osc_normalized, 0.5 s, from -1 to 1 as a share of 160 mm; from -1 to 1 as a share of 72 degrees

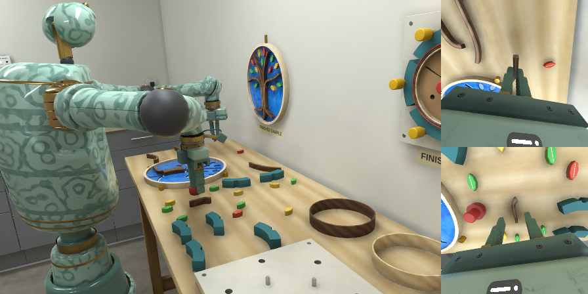R 359 -246 58, 0 0 -100, 9 -100 0, 42. L 587 205 81, 1 0 -100, 87 -50 1, 8. Base. Camera 113 -1134 416, 33 91 -26, 93 -36 -8

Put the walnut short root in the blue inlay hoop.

[-0.001, 0.000, -0.044, 0.000, 0.000, 0.000, 0.24, -0.726, -0.376, 0.045, 0.000, -0.001, -0.378, 1.00, 0.000, 0.000, 0.000]
